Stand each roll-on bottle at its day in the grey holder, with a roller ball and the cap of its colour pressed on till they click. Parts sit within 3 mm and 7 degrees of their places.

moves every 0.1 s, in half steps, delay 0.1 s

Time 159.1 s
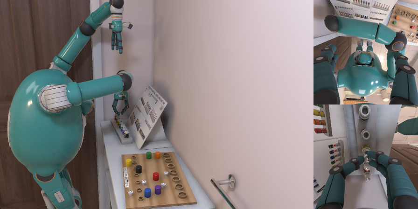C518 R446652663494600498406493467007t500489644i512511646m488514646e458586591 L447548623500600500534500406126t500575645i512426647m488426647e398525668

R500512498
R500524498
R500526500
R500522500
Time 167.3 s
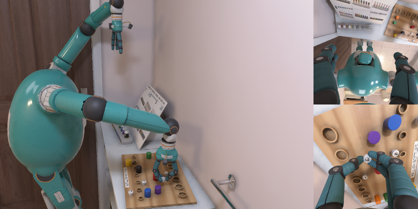C518 R510660505494600501401494509008t500488645i512513646m488512646e445580482 L447548623500600500534500406126t500575645i512426647m488426647e398525668

R456448604500492502500t500516493i500488495m500487495
R450476617500492502500t500516492i500487494m500486494e512484516
R450492621500490502500
R448498623502490500500i500488495
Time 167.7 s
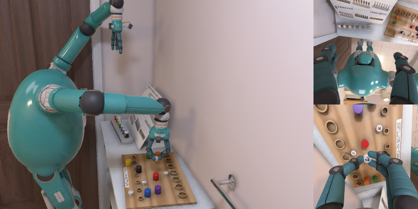C518 R502651524494600500400494504007t500488645i512512646m488512646e446577483 L447548623500600500534500406126t500575645i512426647m488426647e398525668

R446500623502490500500
R448498623500488502500
R448500623500488502500e550502558
R450500623502488500500e551500568
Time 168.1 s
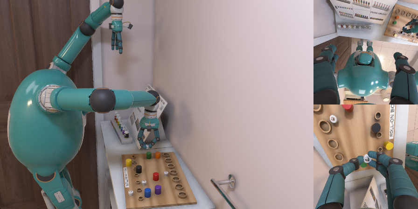C518 R491650551494600499400494496007t500488644i512513646m488512646e454578491 L447548623500600500534500406126t500575645i512426647m488426647e398525668

R448500621502488500500
R448498621500488500500
R448500621500488502500
R450500623502488502500
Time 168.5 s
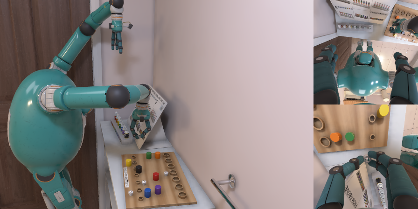C518 R481650577494600499401494487007t500488644i512513646m488512646e465579508 L447548623500600500534500406126t500575645i512426647m488426647e398525668

R448500623502488500500e533502613
R448500623500488500500
R448500621500490500500
R450500621502490500500
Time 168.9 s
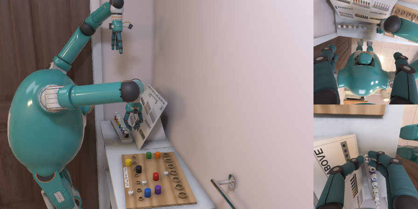C518 R470650604494600498403494478007t500488644i512513646m488512646e472580532 L447548623500600500534500406126t500575645i512426647m488426647e398525668

R450500621502490500500
R450500623500492500500
R450500621500492498500
R456502606502492498500
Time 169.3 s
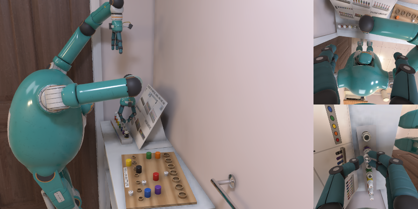C518 R459650631494600497404493471008t500488644i512513646m488512646e471582560 L447548623500600500534500406126t500575645i512426647m488426647e398525668

R464506586502494500500
R475510558
R486510533
R496506514
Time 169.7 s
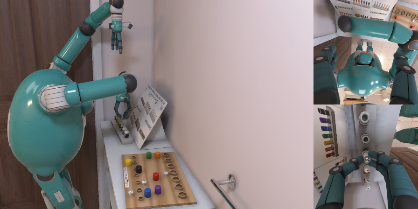C518 R450652651494600497406493467008t500488644i512513646m488512646e464584580 L447548623500600500534500406126t500575645i512426647m488426647e398525668

R500502504
hold
hold
R500512500
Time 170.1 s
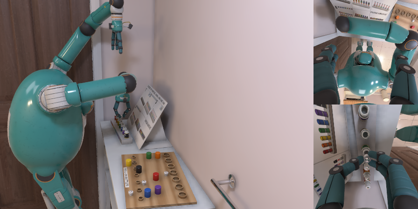C518 R450652652494600498406493467008t500488644i512513646m488512646e464584580 L447548623500600500534500406126t500575645i512426647m488426647e398525668

R500524502
R500528502
R500524500
R498520500
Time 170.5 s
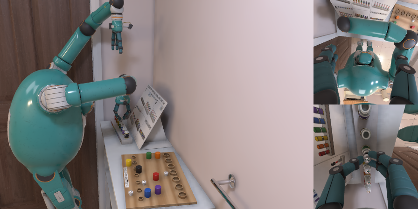C518 R450657652494600498406493467008t500488644i512513646m488512646e464587581 L447548623500600500534500406126t500575645i512426647m488426647e398525668

R498518500
R500514500
R502510500
R500510500
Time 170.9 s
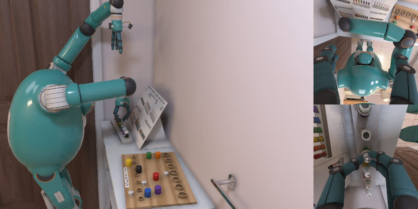C518 R450660652494600498406494467007t500488644i512513646m488512646e464588581 L447548623500600500534500406126t500575645i512426647m488426647e398525668

hold
Rt500515493i500486494
hold
Rt500511495i500489496m500490496
R500506500t500504499i500496499m500496499
R500502500t500499500i500501500m500501500
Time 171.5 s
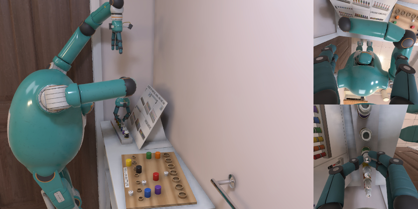C518 R450660652494600498406493467008t500488644i512513646m488512646e464589581 L447548623500600500534500406126t500575645i512426647m488426647e398525668

R500500500t500498500i500502500m500502500
Rt500497500i500503500m500503500
R502498500t500497500i500504500m500504500
R502494500t500494500i500506500m500506500
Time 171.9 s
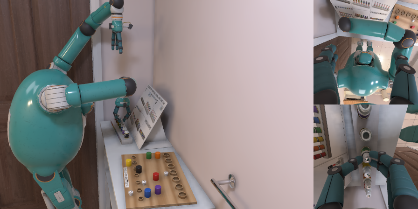C518 R450660652494600498406493467015t500484645i512517646m488516646e464589581 L447548623500600500534500406126t500575645i512426647m488426647e398525668

R501480494t500494500
R502468482t500496501i500503501m500503501
R510468447
R519478406
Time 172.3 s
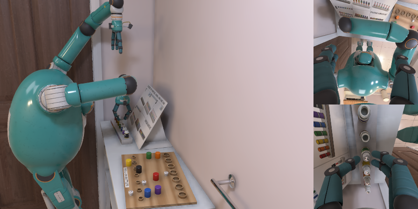C518 R451654647494600498406494467025t500479645i512522647m488520647e466585576 L446548623500600500534500406126t500575645i512426647m488426647e398525668

R524490380t500499500
R525498370500502500500e529482374
R524500366e517484369
R523500368e507488368
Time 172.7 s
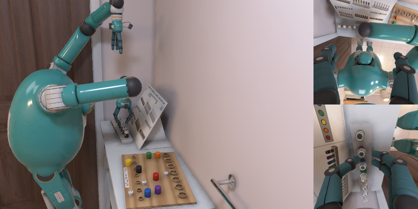C518 R455653623495600499405495468026t500478646i512522647m488520647e472582556 L447548623500600500534500406126t500575645i512426647m488426647e398525668

R523500368498502502500e495490367
R523502368e483492365
R525500368500502502500e469490366
R525502368e455490368
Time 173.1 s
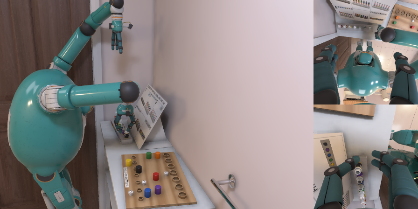C518 R460653595494600499405494469026t500478645i512522647m488520647e471579527 L447548623500600500534500406126t500575645i512426647m488426647e398525668

R525502370498502500500
R525498370498504500500
R523502370
R525500370500502500500
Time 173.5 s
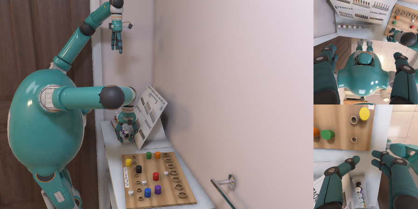C518 R466653566494600499404494471026t500478645i512522647m488520647e459577499 L447548623500600500534500406126t500575645i512426647m488426647e398525668

R525500370500502500500
R525500370
R525500370498502500500
R527500370498502500500
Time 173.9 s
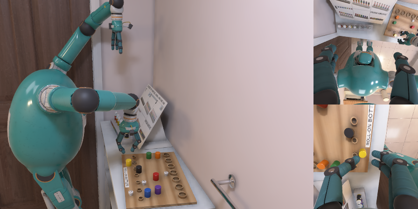C518 R471653534494600499404494473026t500478645i512522647m488520647e434573476 L447548623500600500534500406126t500575645i512426647m488426647e398525668

R527502370498502500500
R527504370500502500500
R527510370500502500500
R524518376
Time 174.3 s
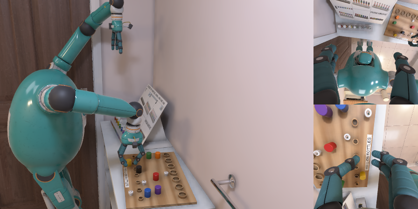C518 R476653509494600499404494474026t500478645i512522647m488520647e423571471 L447548623500600500534500406126t500575645i512426647m488426647e398525668

R520534396498502500500
R515546423
R509544457
R504532482
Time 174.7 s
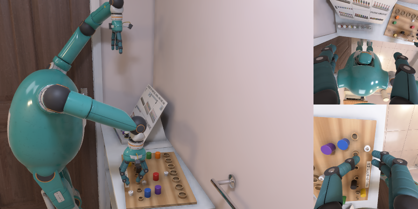C518 R479661488493600499403493475026t500478645i512522647m488520647e419570469 L447548623500600500534500406126t500575645i512426647m488426647e398525668

R500518496
R500506500500500498500
hold
hold
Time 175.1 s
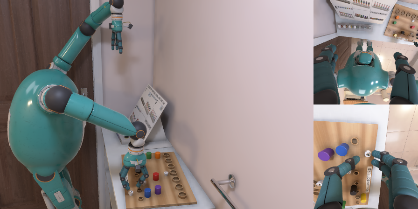C518 R480664487494600499403494475026t500478645i512522647m488520647e420571470 L447548623500600500534500406126t500575645i512426647m488426647e398525668

R496512502
R492524503
R492532503
R496532502t500503500i500496500m500498500
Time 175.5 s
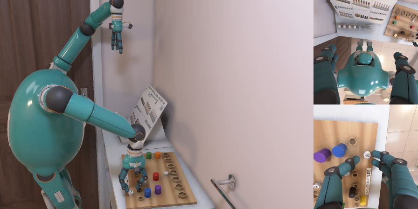C518 R479668487494600498403494475026t500478645i512522647m488520647e421572470 L447548623500600500534500406126t500575645i512426647m488426647e398525668

R498526500t500505499i500496499m500496499
R500518500t500503500i500497500m500498500
Rt500505498i500495498m500495498
Rt500499500i500499500m500500501
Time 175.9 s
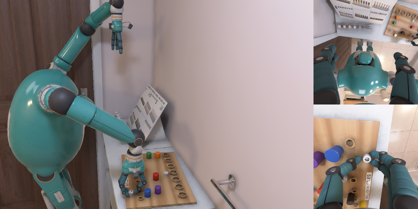C518 R478672487494600498403494475018t500482645i512517646m488517646e423573470 L447548623500600500534500406126t500575645i512426647m488426647e398525668

R500500500i500501500m500501500
Rt500502501i500497501m500497501
Rm500495500
Rt500504500i500496500m500495500
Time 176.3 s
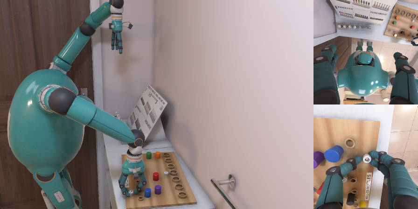C518 R478672487494600498403494475016t500483645i512516647m488516647e423573470 L447548623500600500534500406126t500575645i512426647m488426647e398525668

Rt500504500i500495500m500494500
Rt500499500i500499500m500497500
Rt500506498i500495498m500495498
R500502500t500514494i500490495m500490495
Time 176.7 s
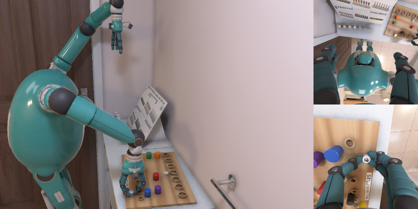C518 R478672487494600498403494475012t500484646i512513647m488512647e423573470 L447548623500600500534500406126t500575645i512426647m488426647e398525668

Rt500520491i500486494m500486494
Rt500518491m500487494
Rm500486494
hold
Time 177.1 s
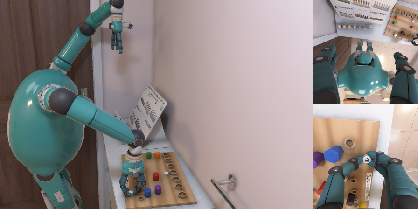C518 R478673487494600498403494475008t500487645i512512646m488511646e423573470 L447548623500600500534500406126t500575645i512426647m488426647e398525668

Rt500517492i500486495
hold
R500488500
R500470500
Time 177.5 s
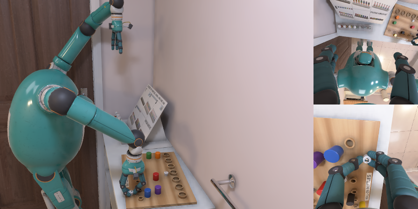C518 R478672487494600498403494475008t500487644i512512646m488511646e423573470 L447548623500600500534500406126t500575645i512426647m488426647e398525668

R499442510
R497412528
R492408555
R484430589500498502500
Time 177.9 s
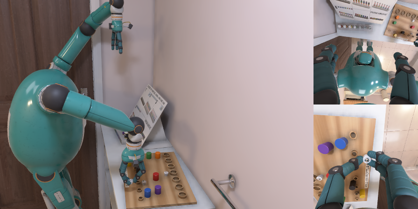C518 R477656494495600499403495475008t500487644i512512646m488511646e417569469 L447548623500600500534500406126t500575645i512426647m488426647e398525668

R481458613
R480482622500498502500
R479494626500498500500
R477500626500498500500
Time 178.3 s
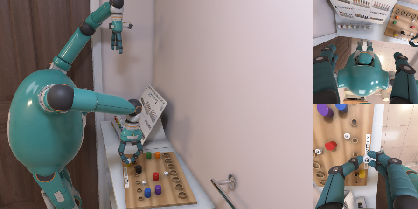C518 R474650516494600498404494474008t500487644i512512646m488511646e422570471 L447548623500600500534500406126t500575645i512426647m488426647e398525668

R477500626500498500500
R477500626500498500500e587524546
R477500626502498502500e592520561
R480498624502496500500e592520575
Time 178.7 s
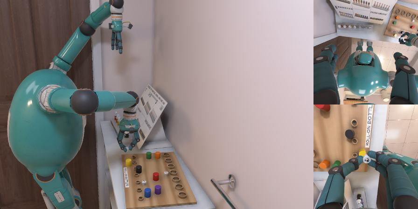C518 R469650544495600498404494472008t500487644i512512646m488511646e439576478 L447548623500600500534500406126t500575645i512426647m488426647e398525668

R480500624e591522587
R479500626500498500500
R479500626
R479500626500498500500
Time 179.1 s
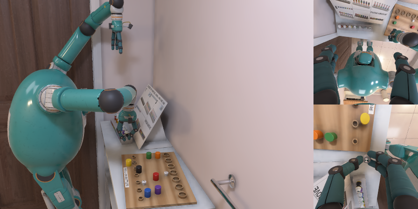C518 R465650571494600497405494470008t500487644i512512646m488511646e458580497 L447548623500600500534500406126t500575645i512426647m488426647e398525668

R479500626
R479500626502498500500e544510626
R479500626502496500500e531506628
R479500626e519506629
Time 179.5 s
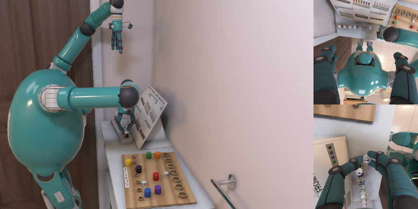C518 R460650602494600497405493468008t500487644i512512647m488511646e473584531 L447548623500600500534500406126t500575645i512426647m488426647e398525668

R477500626
R478500624
R481502615502498500500
R485504599
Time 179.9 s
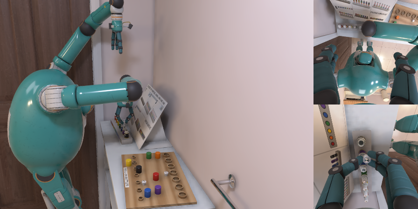C518 R456650626494600497406493468008t500487644i512512647m488511646e473585552 L447548623500600500534500406126t500575645i512426647m488426647e398525668

R490508573
R493510545
R497508522
R499504508
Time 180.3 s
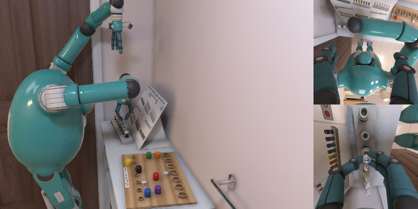C518 R454652640494600498406493467008t500487644i512512647m488511646e470587568 L447548623500600500534500406126t500575645i512426647m488426647e398525668

hold
hold
hold
R500512498
R498526498
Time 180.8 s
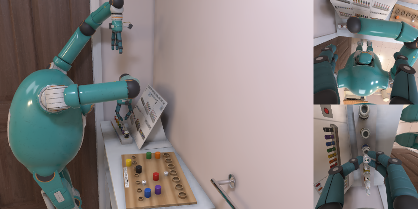C518 R454652641494600498406494467008t500487644i512512647m488511646e469588569 L447548623500600500534500406126t500575645i512426647m488426647e398525668

R498528498
R500522500i500485493m500485493
R500520500
R500518500
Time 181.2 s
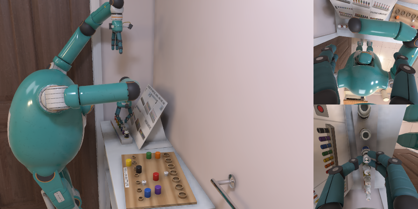C518 R454657640494600498406494467008t500487644i512512646m488511646e470590569 L447548623500600500534500406126t500575645i512426647m488426647e398525668

R500514500
R500510500
hold
R500508500
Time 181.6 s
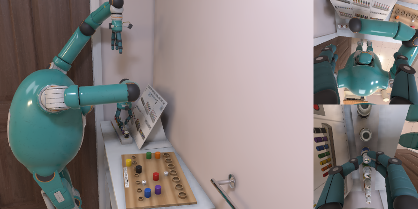C518 R454660640494600498406494467007t500487644i512511646m488511646e470592569 L446548623500600500534500406126t500575645i512426647m488426647e398525668

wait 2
R500504500t500512495i500490496m500489496
R500502500t500504499i500496499m500496499
R502500500t500499500i500501500m500501500
Rt500498500i500502500m500502500
R500500500t500497500i500503500m500503500
